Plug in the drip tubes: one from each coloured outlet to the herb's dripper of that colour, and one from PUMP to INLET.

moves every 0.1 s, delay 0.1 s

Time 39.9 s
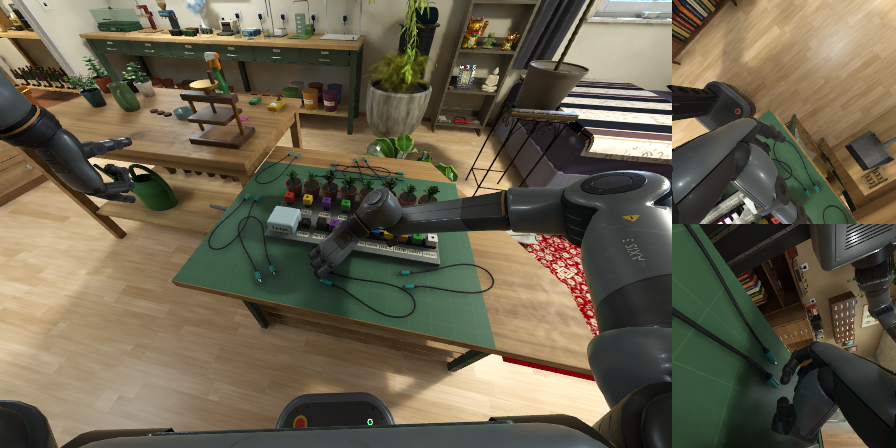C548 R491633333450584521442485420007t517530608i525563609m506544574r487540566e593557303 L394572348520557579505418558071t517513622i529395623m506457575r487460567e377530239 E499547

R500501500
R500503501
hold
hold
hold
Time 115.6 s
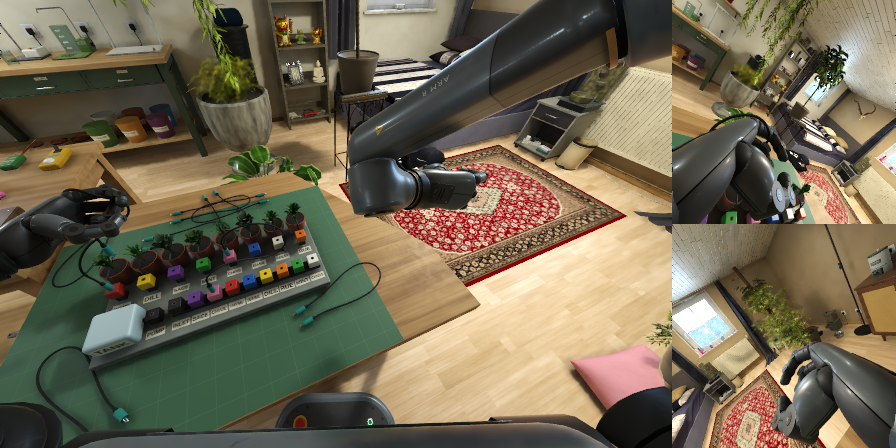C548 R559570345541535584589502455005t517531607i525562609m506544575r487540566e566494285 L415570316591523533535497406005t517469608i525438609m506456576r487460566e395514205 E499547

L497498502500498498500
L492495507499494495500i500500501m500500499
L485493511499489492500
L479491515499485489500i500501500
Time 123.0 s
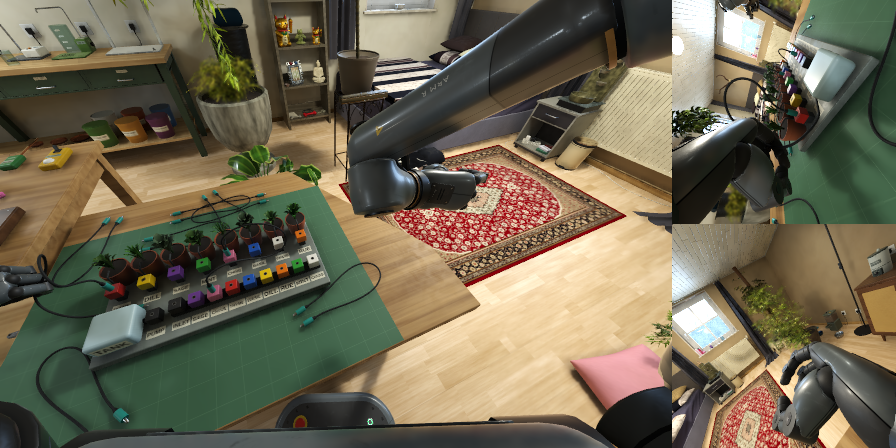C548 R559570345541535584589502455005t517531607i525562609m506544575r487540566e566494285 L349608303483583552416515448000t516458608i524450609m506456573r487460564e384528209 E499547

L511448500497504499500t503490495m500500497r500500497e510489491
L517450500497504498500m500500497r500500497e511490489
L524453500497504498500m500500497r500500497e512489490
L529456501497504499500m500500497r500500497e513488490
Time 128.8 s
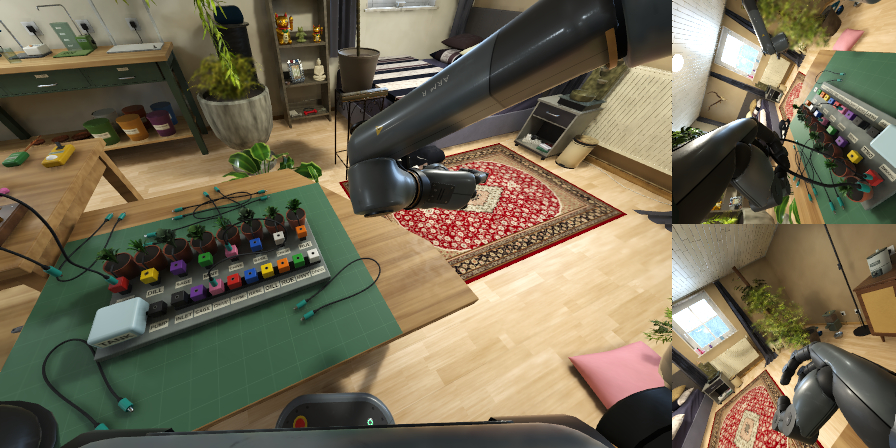C548 R559570345541535584589502455005t517531607i525562609m506544575r487540566e566494284 L372559308493590543409512460000t516458607i524451609m506455563r486457556e393517203 E499547

B448503458
R502500499 B441504456
B438504456
B436505458
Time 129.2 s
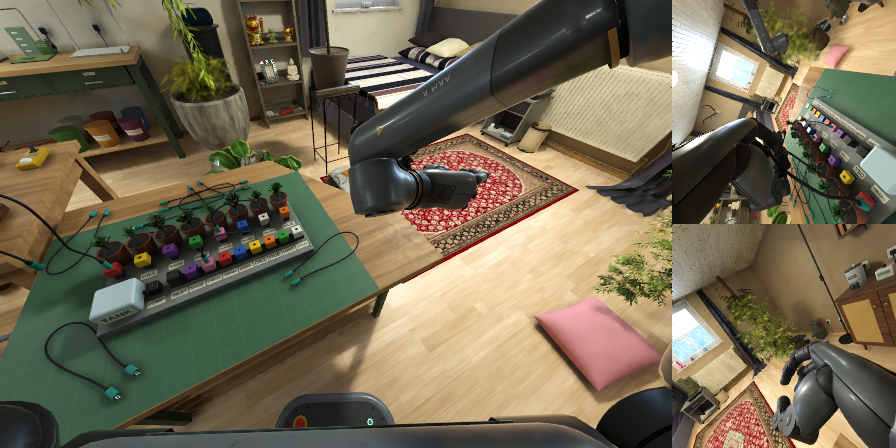C548 R559570345541535584589502455005t517531607i525562609m506544575r487540566e566494285 L373559308493590543409512460000t516458607i524450609m506455563r486457556e393517204 E499547

B437505460
B442504465
B449504472
B456503477
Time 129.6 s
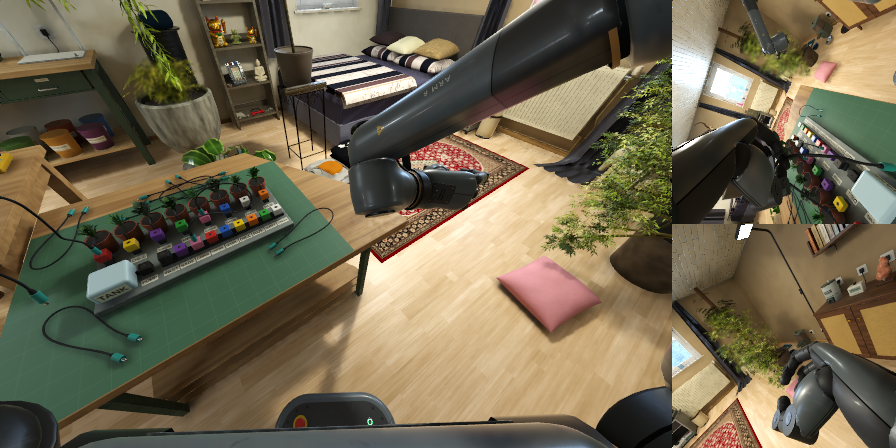C548 R559570345541535584589502455005t517531607i525562609m506544575r487540566e566494285 L372559308493590544409512460000t516458607i524451609m506455563r486457556e393517205 E499547

B467503483
R499501502 L499500501 B479502492
hold
hold
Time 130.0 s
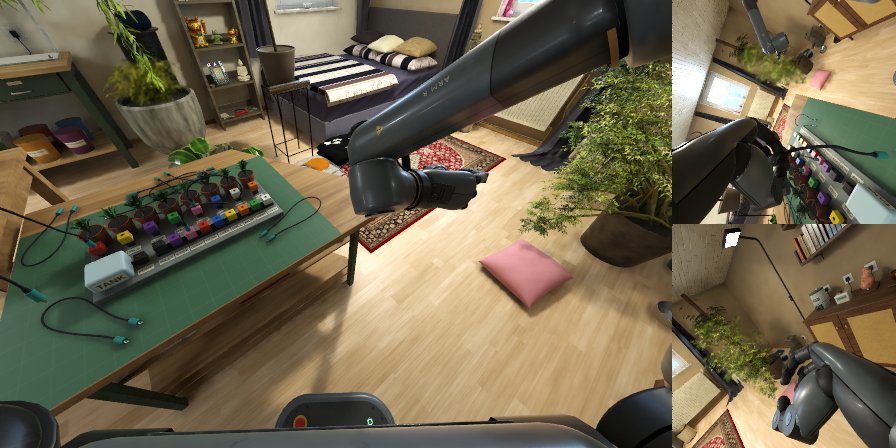C548 R559569345541535584590502455005t517531607i525562609m506544575r487540566e566494286 L372559308493590544409512460000t516457607i524451609m506455563r486457556e393517205 E499547

hold
R500500500
hold
hold
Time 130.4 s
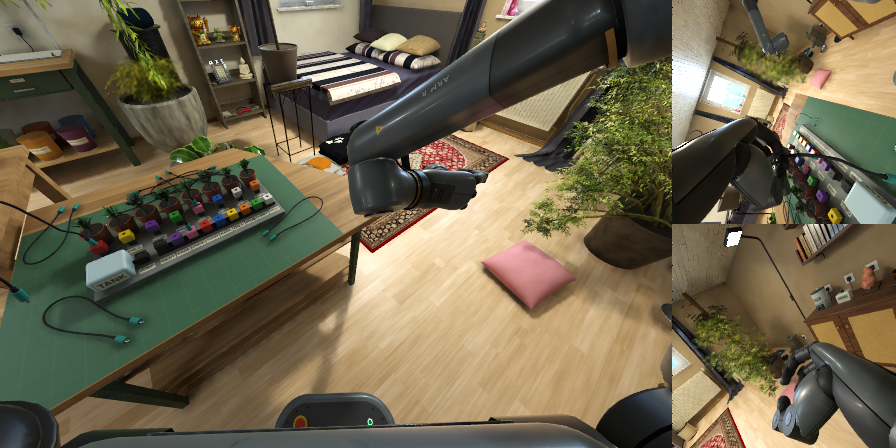C548 R559570345541535584589502455005t517531607i525562609m506544575r487540566e566494285 L372559308493590543409512460000t515457607i524451609m506455563r486457556e393517205 E499547

hold
hold
hold
hold
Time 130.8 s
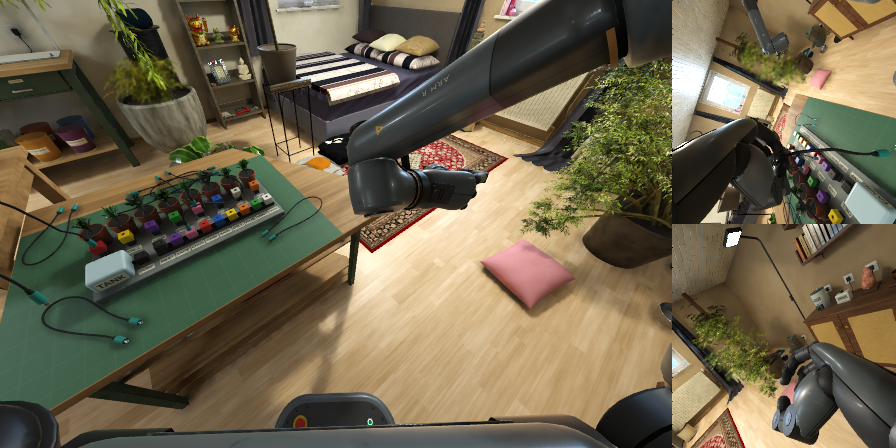C548 R559570345541535584589502455005t517531607i525562609m506544575r487540566e566494285 L372559308493590543409512460000t515457607i524451609m506455563r486457556e393517204 E499547

B500500500
hold
hold
hold
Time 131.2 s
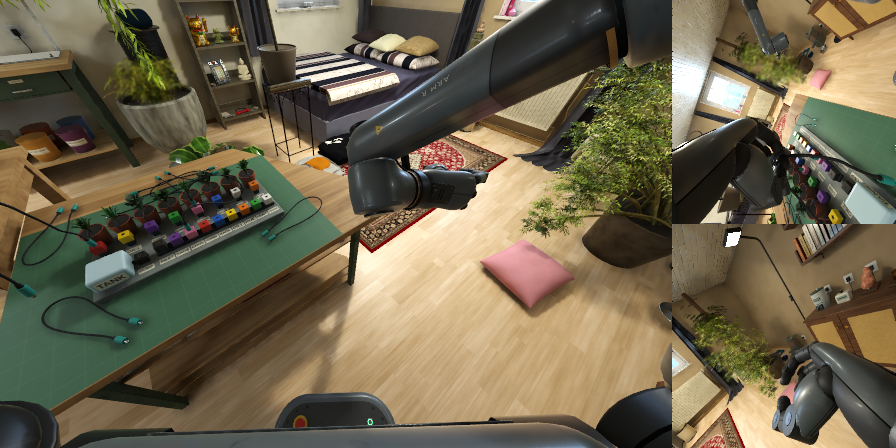C548 R559570345541535584589502455005t517531607i525562609m506544575r487540566e566494285 L372559308493590543409512460000t515457607i524451609m506455563r486457556e393517204 E499547

hold
hold
hold
hold
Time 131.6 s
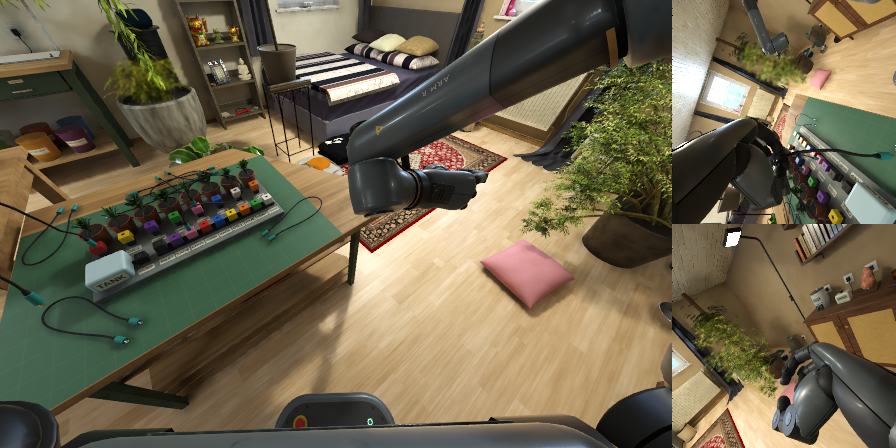C548 R559570345541535584589502455005t517531607i525562609m506544575r487540566e566494285 L372559308493590543409512460000t515457607i524451609m506455563r486457556e393517204 E499547

hold
hold
hold
hold
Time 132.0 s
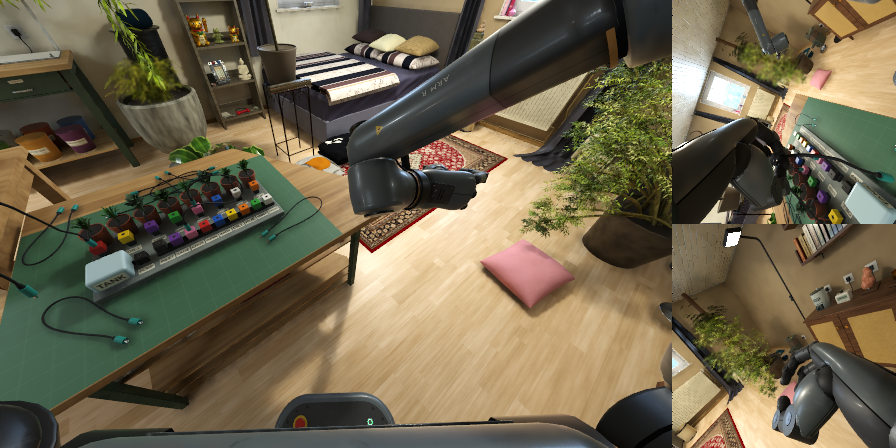C548 R559570345541535584589502455005t517531607i525562609m506544575r487540566e566494285 L372559308493590543409512460000t515457607i524451609m506455563r486457556e393517204 E499547

hold
hold
hold
hold
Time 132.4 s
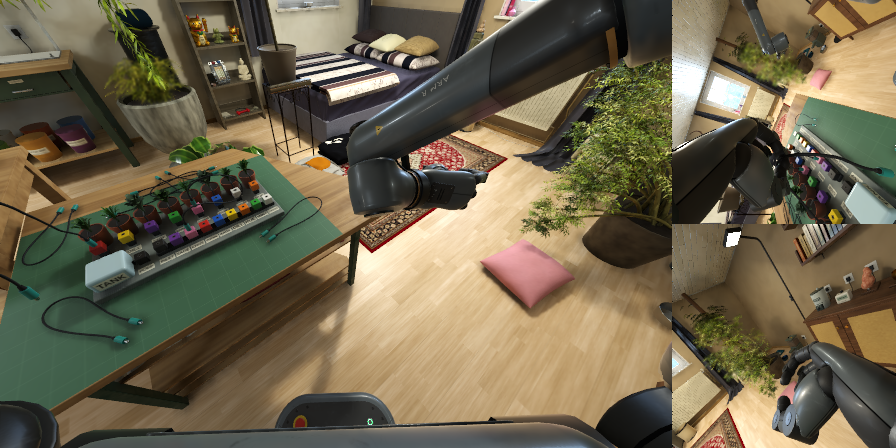C548 R559570345541535584589502455005t517531607i525562609m506544575r487540566e566494285 L372559308493590543409512460000t515457607i524451609m506455563r486457556e393517204 E499547

hold
hold
hold
hold
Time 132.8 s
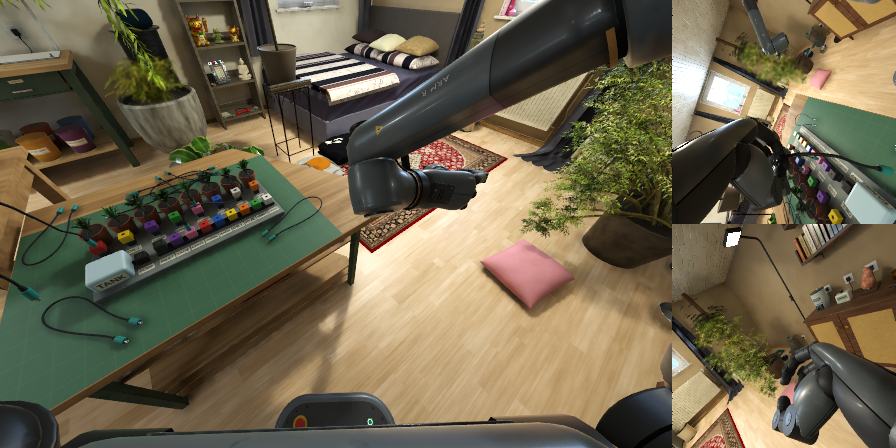C548 R559570345541535584589502455005t517531607i525562609m506544575r487540566e566494285 L372559308493590543409512460000t515457607i524451609m506455563r486457556e393517204 E499547

hold
hold
hold
L510503509499496500500
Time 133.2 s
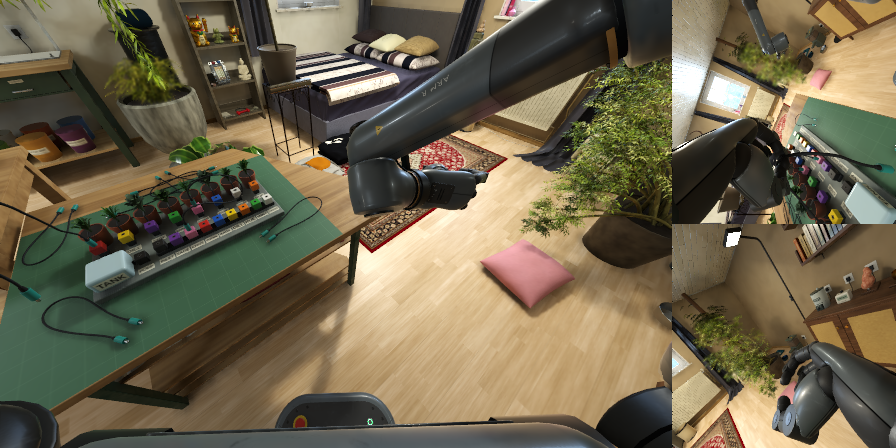C548 R559570345541535584589502455005t517531607i525562609m506544575r487540566e566494285 L372559308493590543409512460000t515457607i524451609m506455563r486457556e393517204 E499547

L522506519497492499500
L532508527496489499500
L537510532496486499500
L540512535496485498500
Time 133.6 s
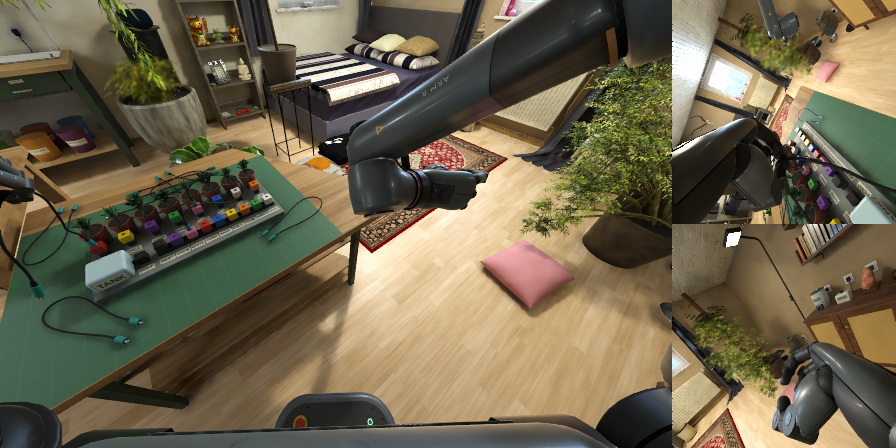C548 R559570345541535584589502455005t517531607i525562609m506544575r487540566e566494285 L384563319488592536417510446000t515457607i524451609m506455563r486457556e393514208 E499547

L540513535496485497500
L539516534496485497500
L539521532496485497500
L535530526496486497500
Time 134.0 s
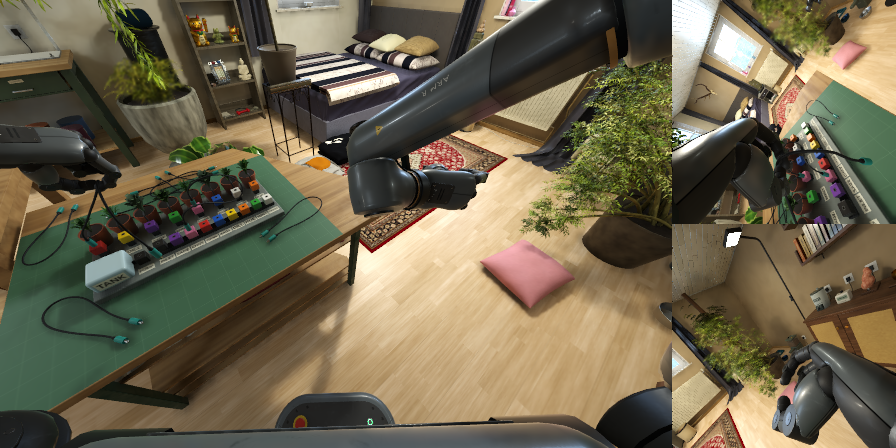C548 R559570345541535584589502455005t517531607i525562609m506544575r487540566e566494285 L401570333484595526432508427000t515457607i524451609m506455563r486457556e392510219 E499547

L528538518497486497500e496496528
L519545509497486496500
L510549500497486496500
L498549490497486497500
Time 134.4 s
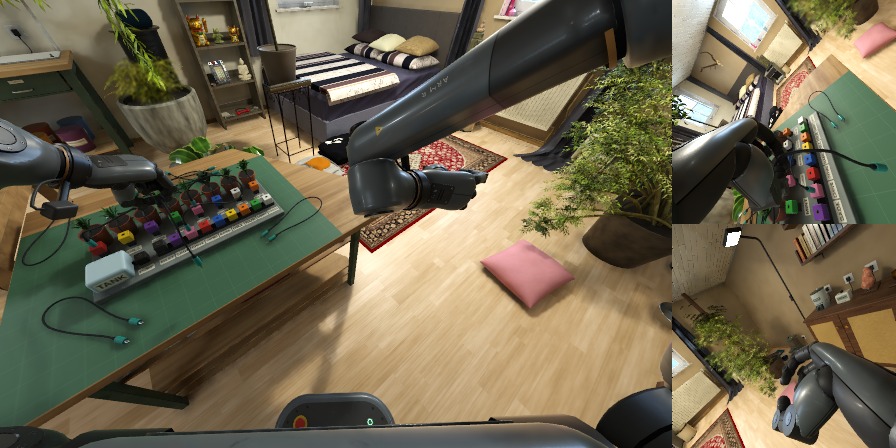C548 R559570345541535584589502455005t517531607i525562609m506544575r487540566e566494285 L409590336485597516449506414000t515457607i524452608m506455563r486457556e391508230 E499547

L488546481497487497500
L481542475497487496500
L477539471498487496500
L475536470498487496500
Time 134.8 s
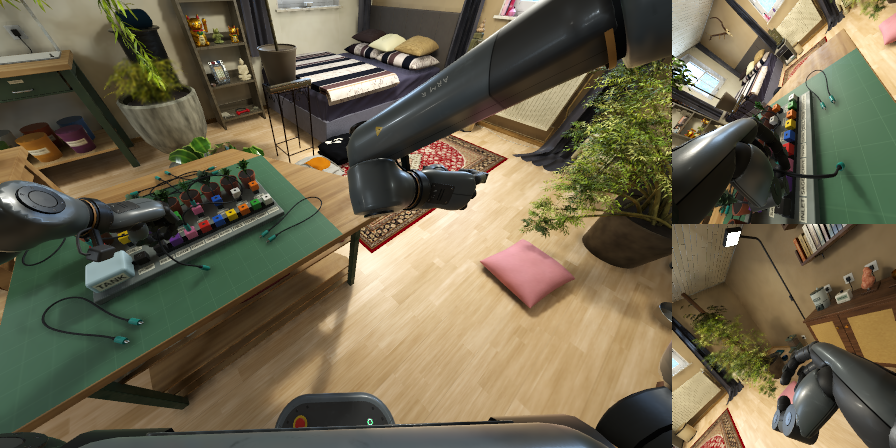C548 R559570345541535584589502455005t517531607i525562609m506544575r487540566e566494285 L402608326487599509468505405000t514457607i524452608m506455563r486457556e389511229 E499547

L475534470497487496500
L478528473497489497500
L484521479498492497500
L491511488499495499500
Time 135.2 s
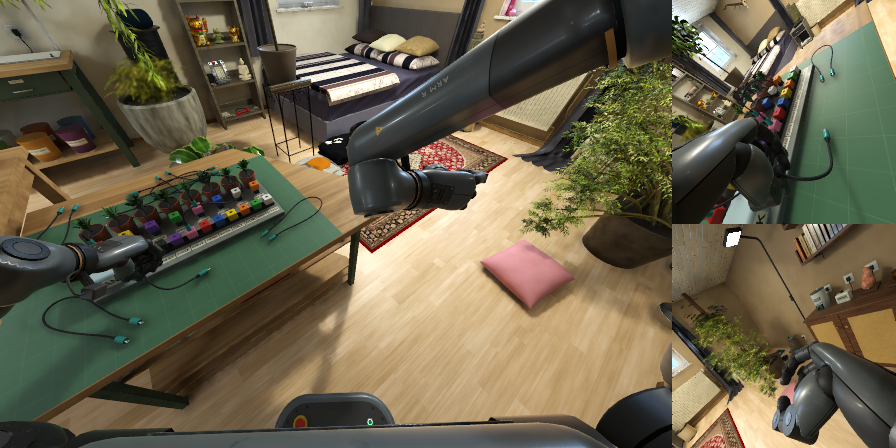C548 R559570345541535584589502455005t517531607i525562609m506544575r487540566e566494285 L394620316492600504484503401000t514457607i524452608m506455563r486457556e386516223 E499547

L496504495
hold
hold
hold
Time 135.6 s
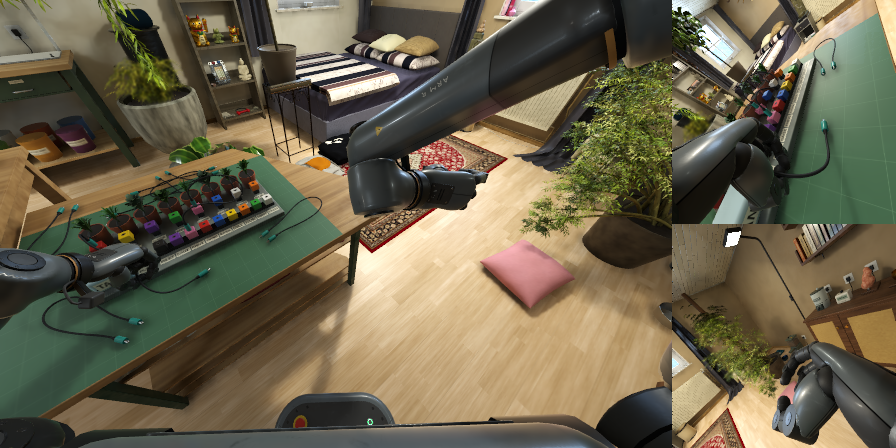C548 R559570345541535584589502455005t517531607i525562609m506544575r487540566e566494285 L392621314492600504485503401000t514457607i524452608m506455563r486457556e385516222 E499547

L500500500
hold
hold
hold
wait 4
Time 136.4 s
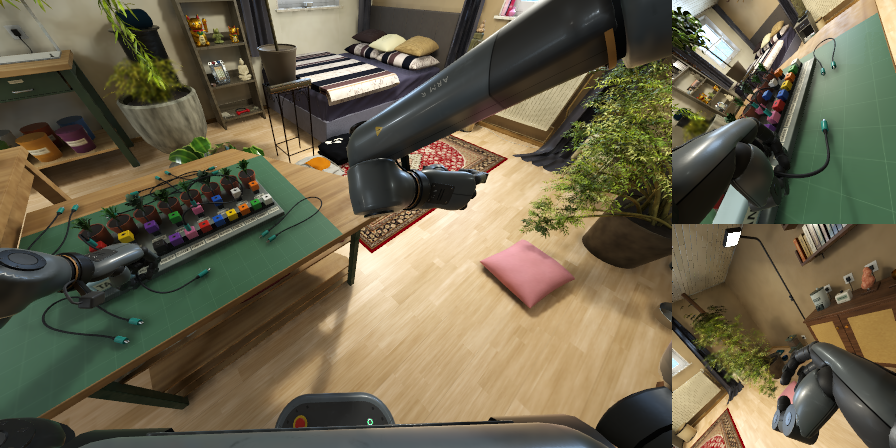C548 R559570345541535584589502455005t517531607i525562609m506544575r487540566e566494285 L393621314492600504485502401000t514457607i524452608m506455563r486457556e386516223 E499547

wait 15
Lt504493496i499507495r500500501
Lt503506504i501494503m500500504r500501504
Lt500524508i502475508m500500506r500503507
Lt501531508i503466508m500502509r500501506
Lt502526504m500501509r500500506
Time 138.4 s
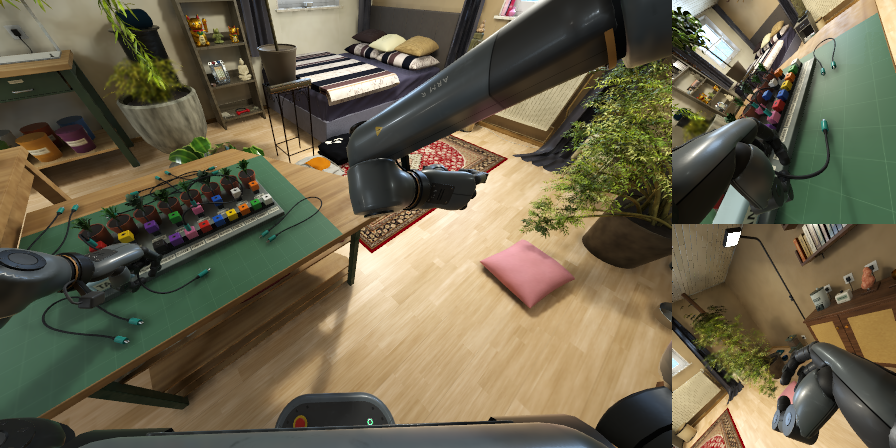C548 R559570345541535584589502455005t517531607i525562609m506544575r487540566e566494285 L393621314492600504485502401017t515476615i526429616m506456570r487460562e386516223 E499547

Lt502515501m500500506r500500504
Lm500499502
hold
Li500499500
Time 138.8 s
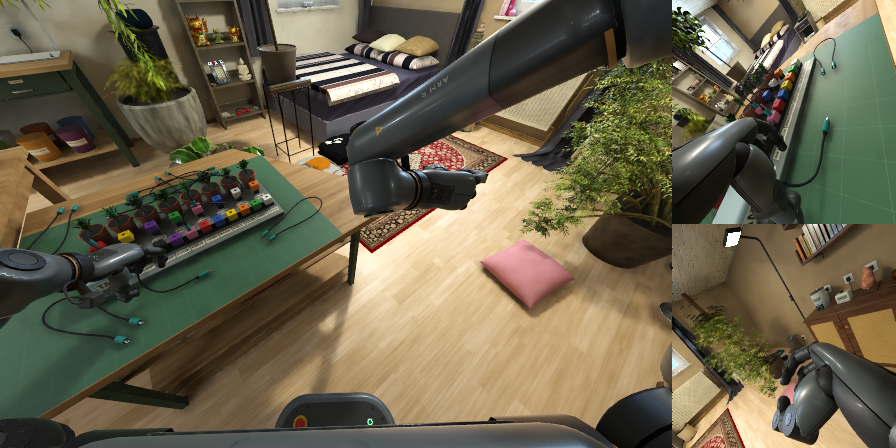C548 R559570345541535584589502455005t517531607i525562609m506544575r487540566e566494285 L393621314492600504485502401038t517491616i527417617m506456575r487460566e386516223 E499547

hold
hold
hold
hold
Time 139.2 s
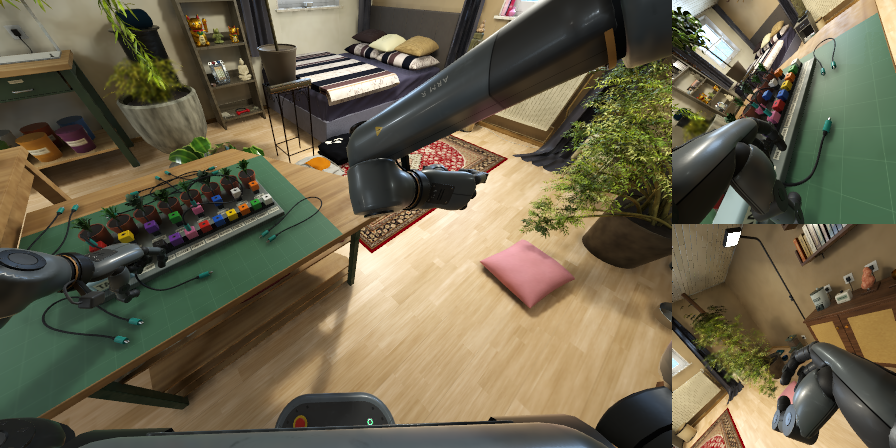C548 R559570345541535584589502455005t517531607i525562609m506544575r487540566e566494285 L393621314492600504485502401039t517491616i527416617m506456575r487460566e386516223 E499547

hold
hold
L499500499
L498499498
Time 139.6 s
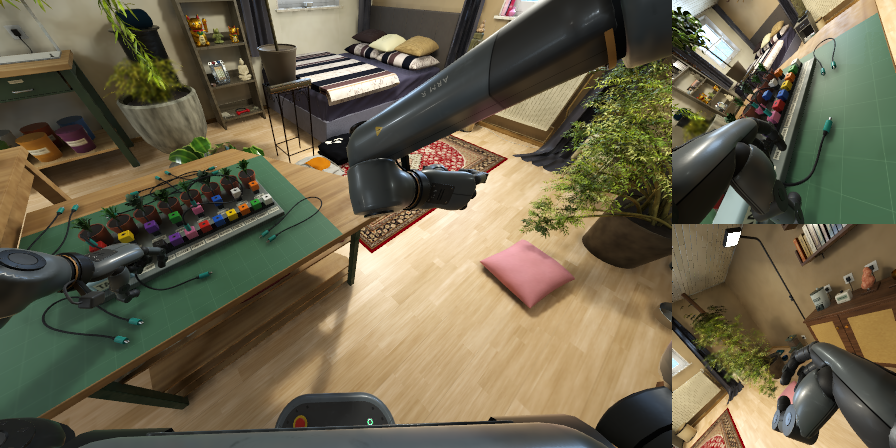C548 R559570345541535584589502455005t517531607i525562609m506544575r487540566e566494285 L392622314492600504485502401039t517491616i527416617m506456575r487460566e386516222 E499547

L498499498
L498499497
L497498496
L497494495
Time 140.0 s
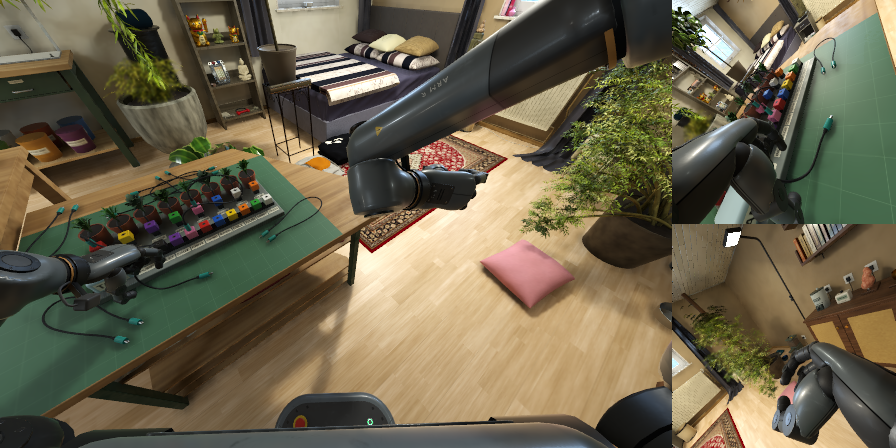C548 R559570345541535584589502455005t517531607i525562609m506544575r487540566e566494285 L391621313492600504485503401039t517491616i527416617m506456575r487460566e386517220 E499547

L496489495
L496483495
L497476495
L498468496
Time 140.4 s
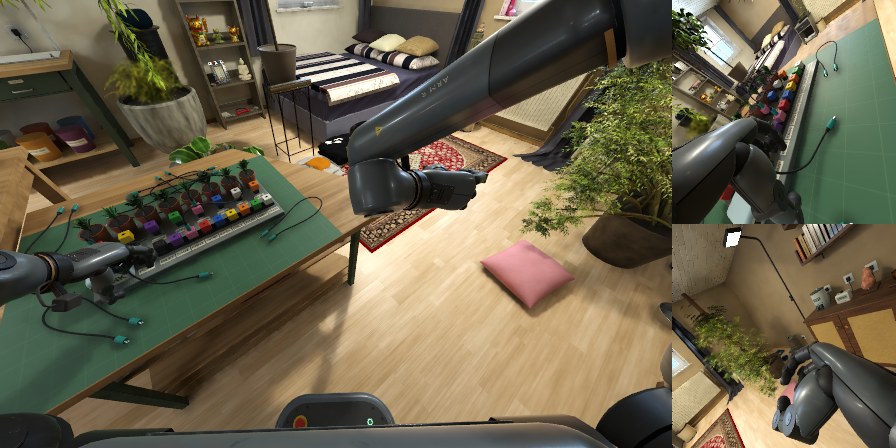C548 R559570345541535584589502455005t517531607i525562609m506544575r487540566e566494285 L390614311492600504485503401039t517491616i527416617m506456575r487460566e390513216 E499547

L499460498e521485484
L500463500e516491484
L500479500
hold
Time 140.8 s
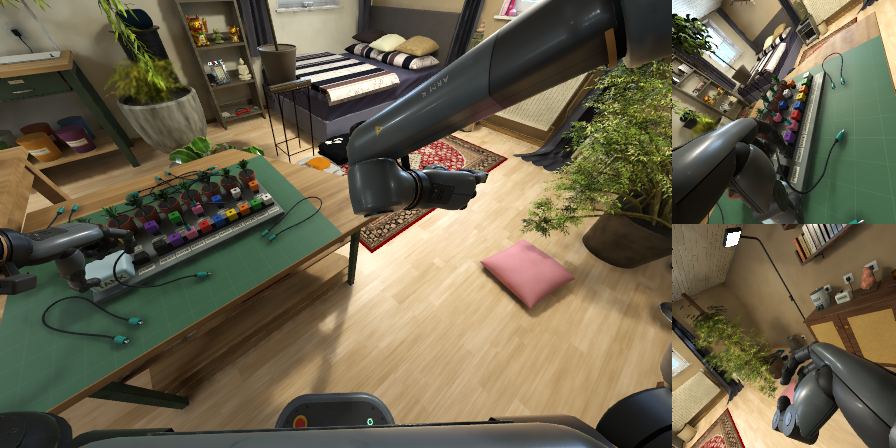C548 R559570345541535584589502455005t517531607i525562609m506544575r487540566e565494285 L389600311491600504485503401039t517491616i527416617m506456575r487460566e397509210 E499547

hold
hold
L500500500
hold
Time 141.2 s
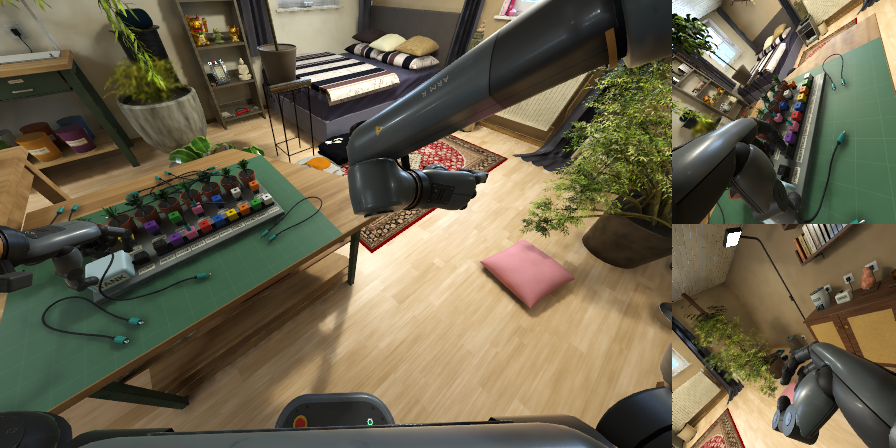C548 R559570345541535584589502455005t517531607i525562609m506544575r487540566e566494285 L389600310492600504485502401039t517491616i527416617m506456575r487460566e397509210 E499547

hold
hold
hold
hold
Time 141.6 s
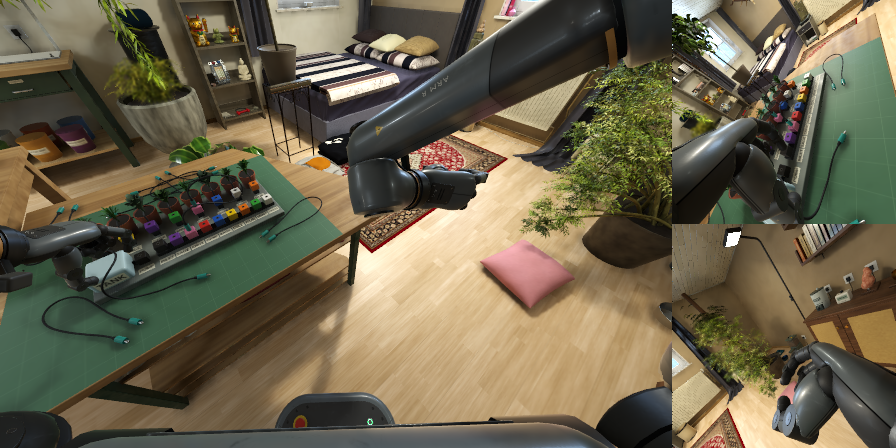C548 R559570345541535584589502455005t517531607i525562609m506544575r487540566e566494285 L389600311492600504485502401039t517491616i527416617m506456575r487460566e397509210 E499547

hold
hold
hold
hold
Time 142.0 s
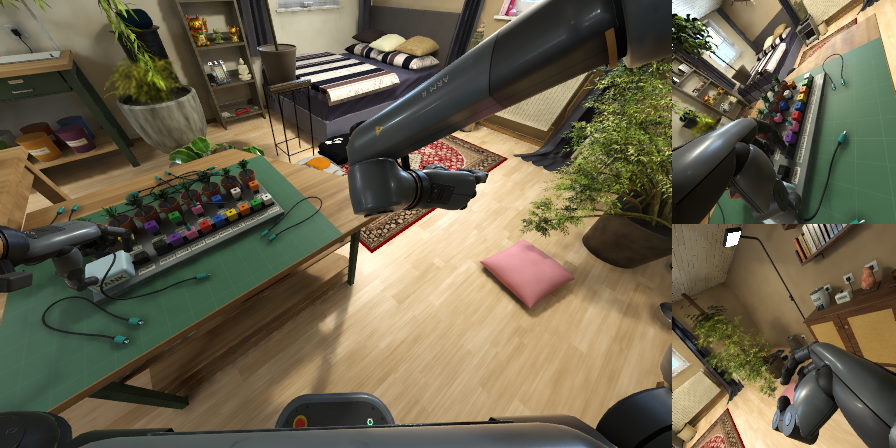C548 R559570345541535584589502455005t517531607i525562609m506544575r487540566e566494285 L389600311492600504485502401039t517491616i527416617m506456575r487460566e397509210 E499547

hold
hold
hold
hold
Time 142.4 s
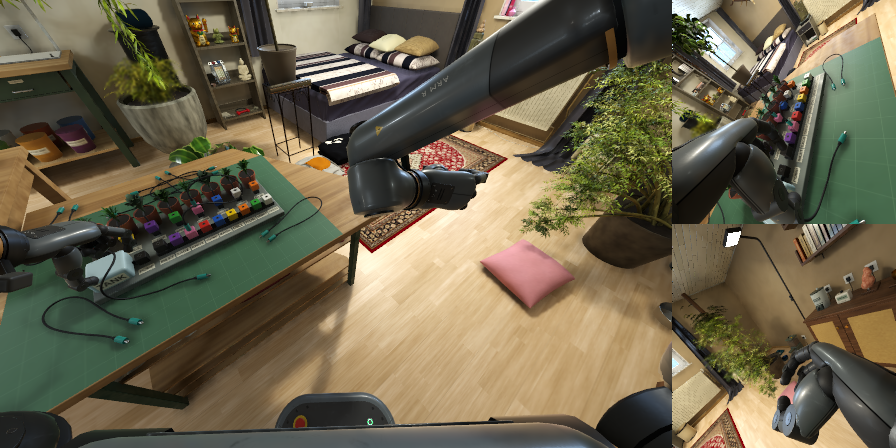C548 R559570345541535584589502455005t517531607i525562609m506544575r487540566e566494285 L389600311492600504485502401039t517491616i527416617m506456575r487460566e397509210 E499547

hold
hold
hold
L501500501501504501500t500497496i500503496
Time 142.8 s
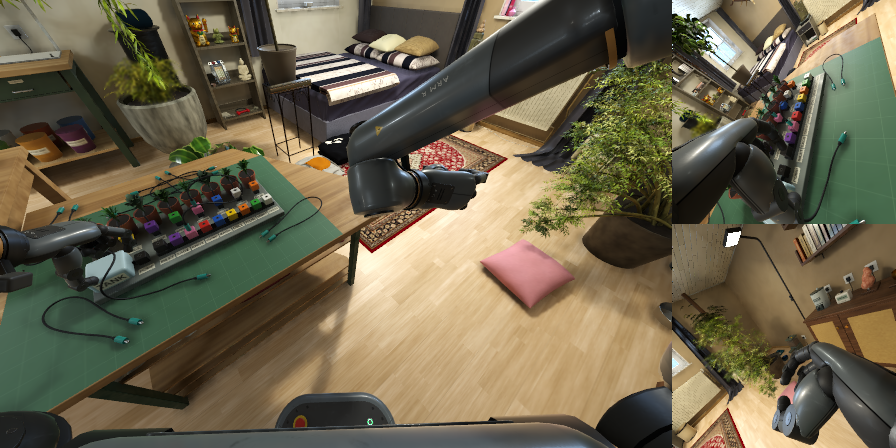C548 R559570345541535584589502455005t517531607i525562609m506544575r487540566e566494285 L389600311492600504485502401039t517491616i527416617m506456575r487460566e397509210 E499547

L503500502501510501500t500491492i499509492
L504501503501514502500t500488493i499512493
L505502503501517503500t500490496i499510496
L506502504502518503500
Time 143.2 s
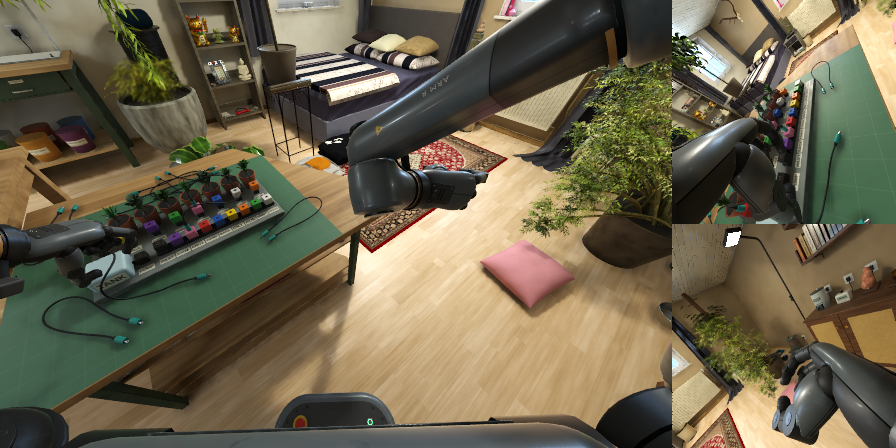C548 R559570345541535584589502455005t517531607i525562609m506544575r487540566e566494285 L391601312490599507466504406021t517480608i526428609m506456575r487460566e393514209 E499547

L506502504502518503500i499505500
L506502503502518503500t500495500i500505500
L506502503503518502500t500499500i500504500
L506502504503518502500t500498500
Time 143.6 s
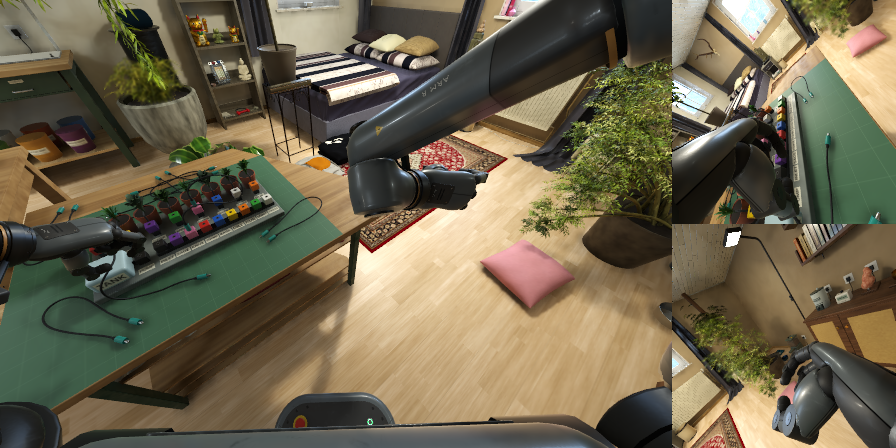C548 R559570345541535584589502455005t517531607i525562609m506544575r487540566e566494285 L394601314489598515441505419013t517475608i526434609m506456575r487460566e388520209 E499547

L505502504503518502500t500498500i500501500
L506502503503519502500t500499500
L506503503503518502500t500499499i500503499m500500499
L506503503503518501500t500499500i500501500m500499500
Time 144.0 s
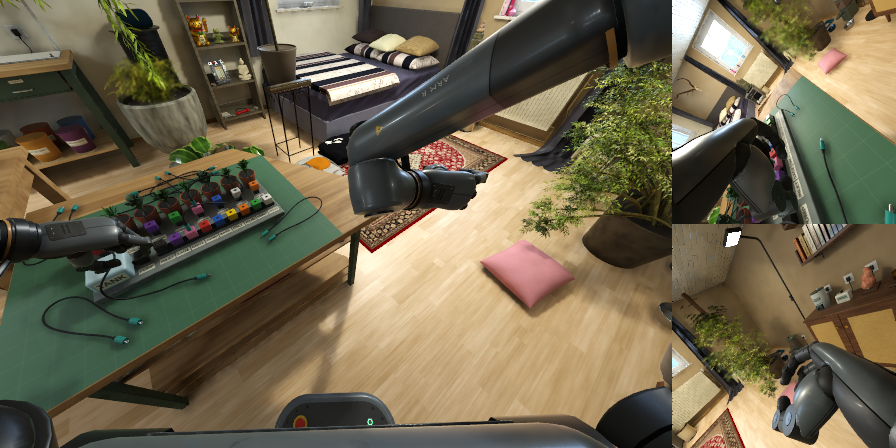C548 R559570345541535584589502455005t517531607i525562609m506544575r487540566e566494285 L396602315491597522421507439011t517474608i526436609m506456575r487460566e385524212 E499547

L506503504503518501500t500498499i500502499m500500499
L506503504503518501500t500499500i500499500m500500501
L506503504503518501500
L506504503503518501500
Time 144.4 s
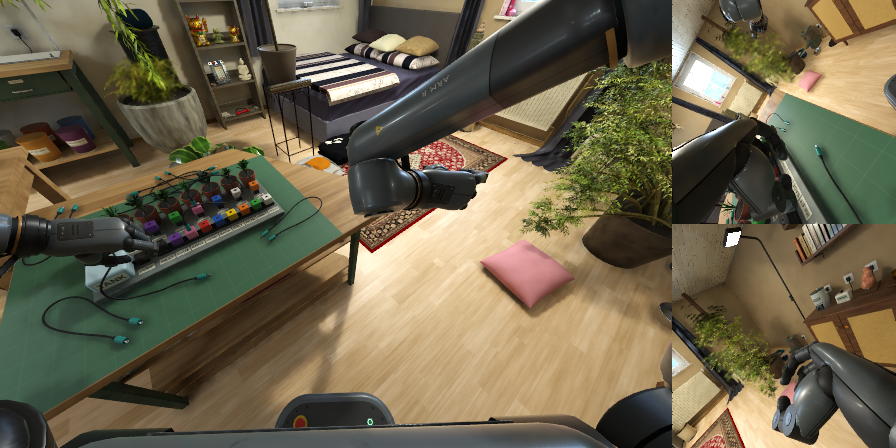C548 R559570345541535584589502455005t517531607i525562609m506544575r487540566e566494285 L399603317497596529407508463010t518472607i526436608m506456575r487460566e381527217 E499547

L506504503504518500500
L506504503504518500500
L506505503503518500500
L506505503503518499500
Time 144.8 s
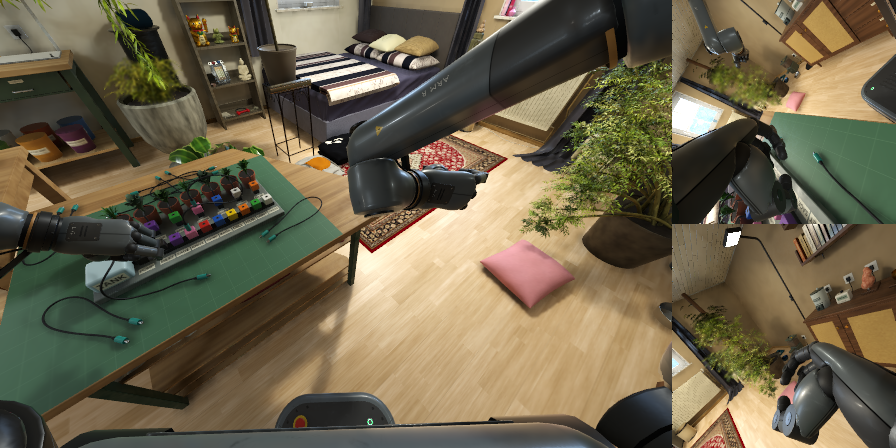C548 R559570345541535584589502455005t517531607i525562609m506544575r487540566e566494285 L402605319506594534401510490010t517472608i526436608m506456575r487460566e379529223 E499547

L506505503503519499500
L505505503503519499500
L505506503503518499500
L506506503503518499500
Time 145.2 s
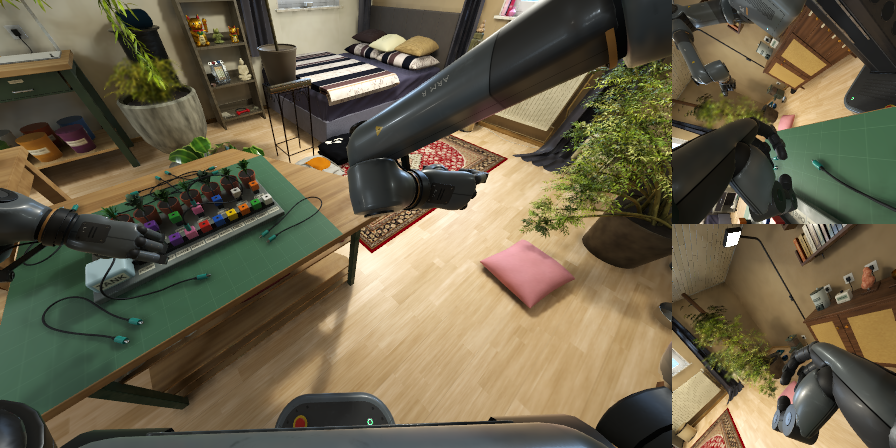C548 R559570345541535584589502455005t517531607i525562609m506544575r487540566e566494285 L404607320518592536403512519010t517472608i526436608m506456575r487460566e376532231 E499547

L506506503503518499500
L506506504503518498500
L505506504503518498500
L505506503502518498500
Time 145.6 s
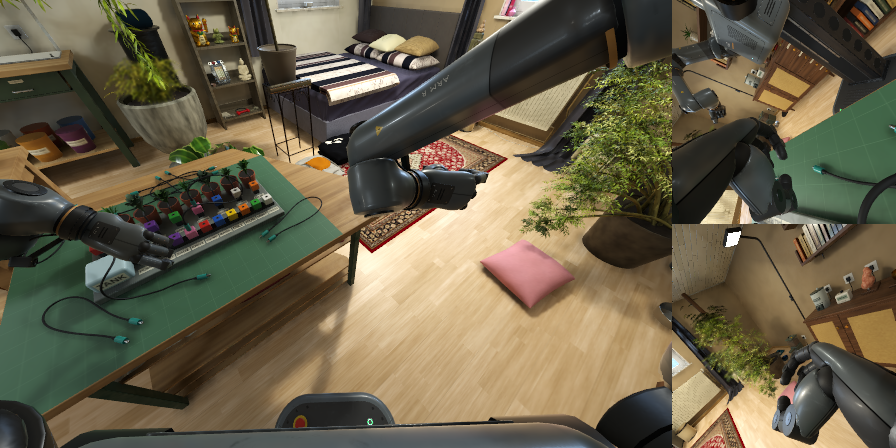C548 R559570345541535584589502455005t517531607i525562609m506544575r487540566e566494285 L407610321530589534412513546010t517472608i526436608m506456575r487460566e375535240 E499547

L506507503502518498500
L506507503502518497500
L505507503502518497500e502507524
L505507504502518498500
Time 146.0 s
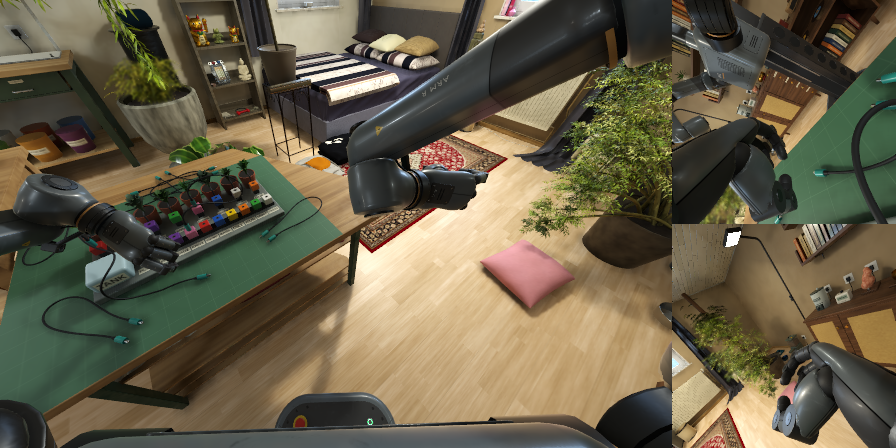C548 R559570345541535584589502455005t517531607i525562609m506544575r487540566e566494285 L410613322543586526429515568010t517472608i526436608m506456575r487460566e375539251 E499547

L506507504502518498500
L506508503501518497500
L506507503501518497500
L505506503501515498500
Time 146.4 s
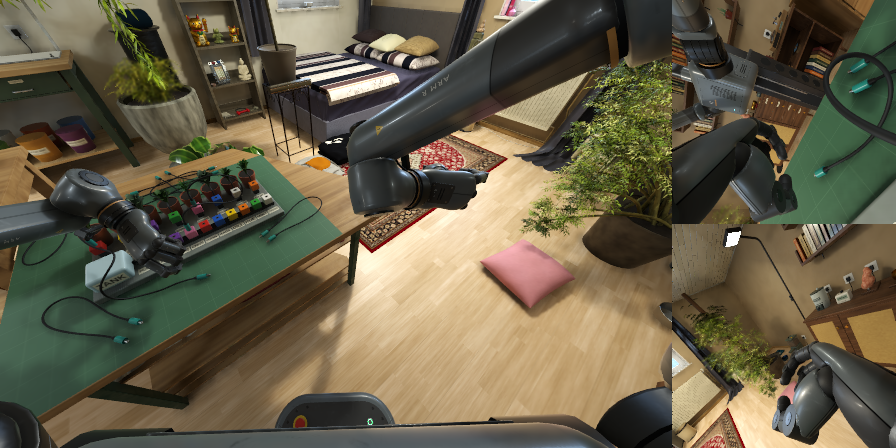C548 R559570345541535584589502455005t517531607i525562609m506544575r487540566e566494285 L413616323552584515451515586010t517472608i526436608m506456575r487460566e377543261 E499547

L503504502501511498500
L502502501500506499500
hold
hold
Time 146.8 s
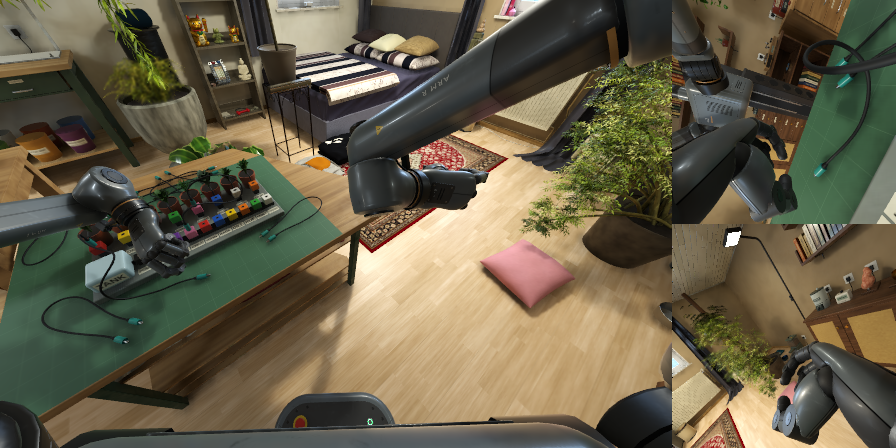C548 R559570345541535584589502455005t517531607i525562609m506544575r487540566e566494285 L414617324555583510460516590010t517472608i526436608m506456575r487460566e378545265 E499547

L500500499500500500500
L501502499
L504510497
L508519495
L506526496
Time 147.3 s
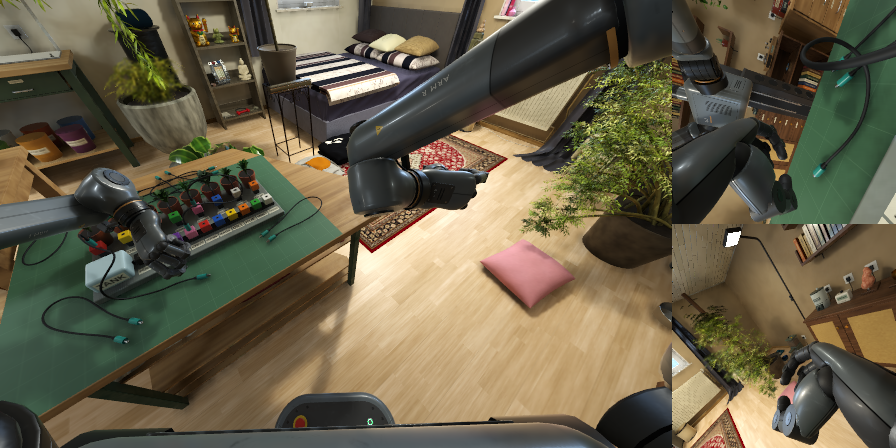C548 R559570345541535584589502455005t517531607i525562609m506544575r487540566e566494285 L414619323555583510460516590010t517472608i526436608m506456575r487460566e378545265 E499547

L502529498500500501500
L500526499
L500521500
L500514500
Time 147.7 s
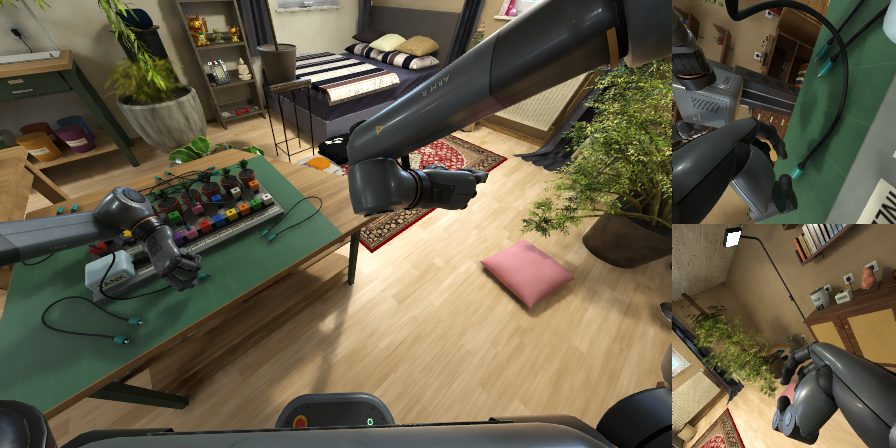C548 R559570345541535584589502455005t517531607i525562609m506544575r487540566e566494285 L416630322555583510461516591010t517472608i526436608m506456575r487460566e379550267 E499547

L500509500
L500505500
hold
hold
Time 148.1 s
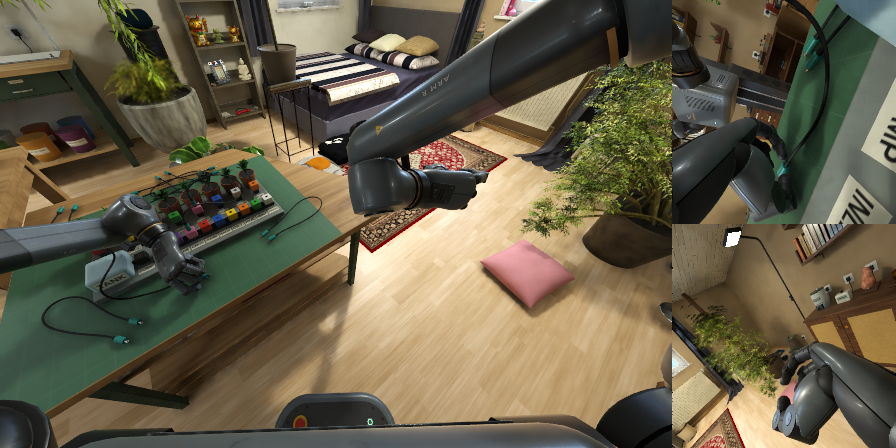C548 R559570345541535584589502455005t517531607i525562609m506544575r487540566e566494285 L416635322555583510460515590010t517472607i526436608m506456575r487460566e379552269 E499547

Li500499501
Lt501498501i500502501
L500501500t500496501i499504501
hold
L500501500t500497500i499505500
Li499505500
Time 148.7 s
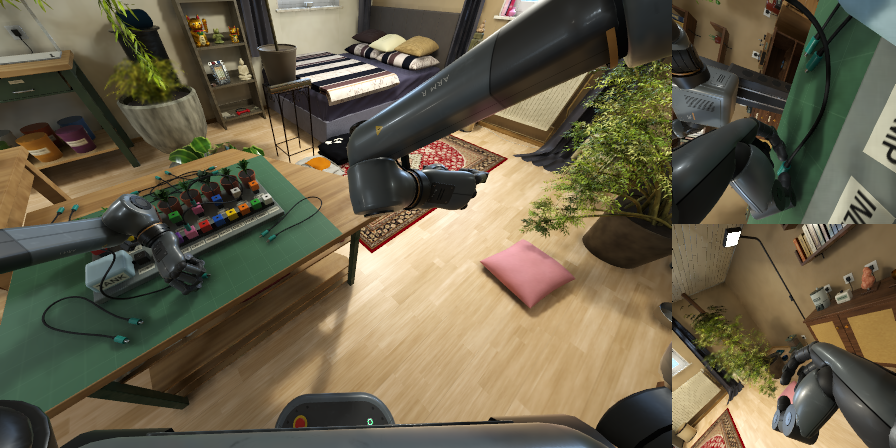C548 R559570345541535584589502455005t517531607i525562609m506544575r487540566e566494285 L416634322555583510460515590005t517468608i525439609m506456575r487460566e379552269 E499547

Lt500498500i499505500
Lt500497500i499505500
Lt501498499i500502499m500500499
Lt502492495i500507495m500500497r500500498
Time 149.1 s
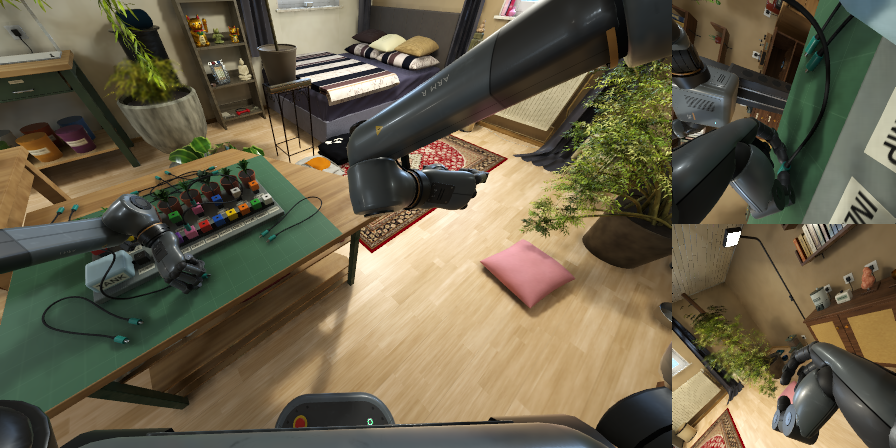C548 R559570345541535584589502455005t517531607i525562609m506544575r487540566e566494285 L416634322555583510460516590001t517467608i525443609m506456575r487460566e379552269 E499547

Lt503486492i499512492r500500497
Lt502485492i499513492m500500497
Lt503485492i499515491m500500497r500500497
Lm500500497r500500497
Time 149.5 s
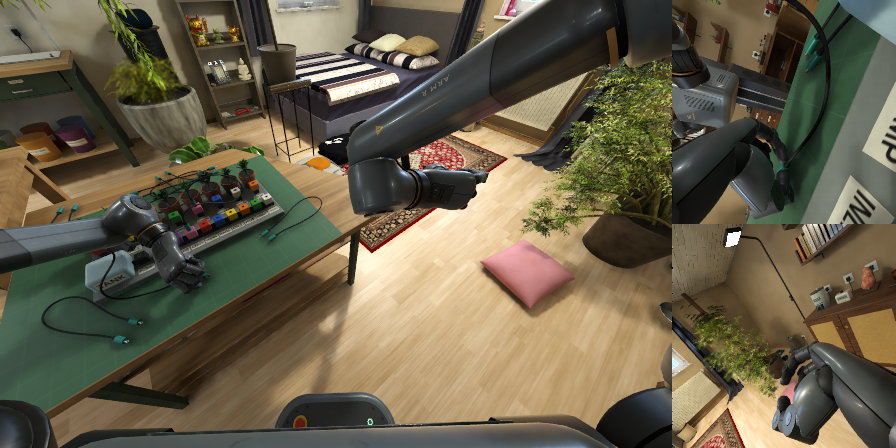C548 R559570345541535584589502455005t517531607i525562609m506544575r487540566e566494285 L416635322555583510460515590000t516465606i525443608m506456572r487460563e379552269 E499547

Lt505486494m500500497
Lt505486494m500500497r500500497
hold
Lm500500497r500499497
